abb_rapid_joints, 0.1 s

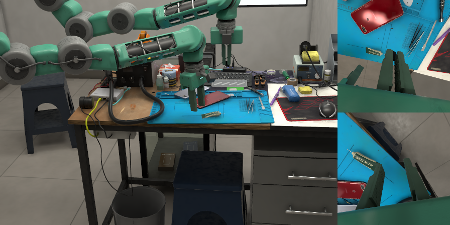R joints -32 37 40 17 141 112 17, 560 108 65, 7 0 -100, -36 -93 -2, 38. L joints 4 37 52 17 49 -133 145, 632 284 163, 1 0 -100, 98 18 1, 6. Torso joints 203. Base. Camera 859 -1281 707, -25 87 -42, 96 26 -5
T_ROB_R: MoveAbsJ [-32.5,37.5,40.4,17.3,140.9,112.4,17.0], vmax, fine, tool0;
T_ROB_R: g_MoveTo 38.0;
T_ROB_L: MoveAbsJ [4.3,36.6,52.4,16.6,49.0,-133.3,145.1], vmax, fine, tool0;
T_ROB_L: g_MoveTo 6.5;
Set_torso [202.6];
Set_base [0.0,0.0,0.0];

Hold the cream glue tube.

T_ROB_R: MoveAbsJ [-35.6,39.9,35.9,18.7,142.5,101.6,6.5], vmax, fine, tool0;
T_ROB_L: MoveAbsJ [6.1,38.3,59.1,11.6,54.5,-140.6,156.0], vmax, fine, tool0;
T_ROB_L: g_MoveTo 0.4;
Set_torso [199.3];
Set_base [0.2,0.1,0.0];
